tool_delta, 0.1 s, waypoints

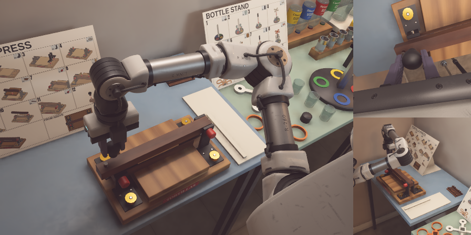R -73 683 497, 0 100 1, 86 -1 51, 34. Base. Camera 1666, 9 74 66, 99 -12 0

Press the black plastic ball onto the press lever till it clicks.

R493481508500500500491 B500500500
